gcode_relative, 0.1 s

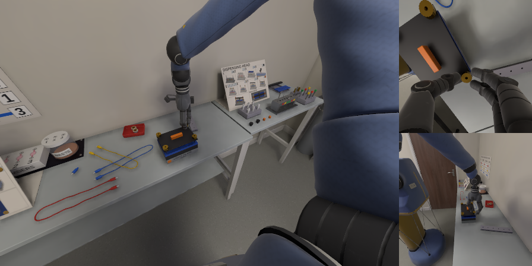R 720 -208 122, 0 0 -100, 90 -43 0, 21, tips 0 -22 176, 15 21 178, -15 21 178. Base. Camera 134 -38 591, 69 -29 -66, -39 -92 0

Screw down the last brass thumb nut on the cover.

G91 G1 X0.3 Y0.2 Z-0.5 A0.0 B0.0 C-0.7 S13.7
M100 (thumb) 0.0 1.7 0.0
M100 (index) 0.0 -1.5 0.0
M100 (middle) 0.0 -1.6 0.7
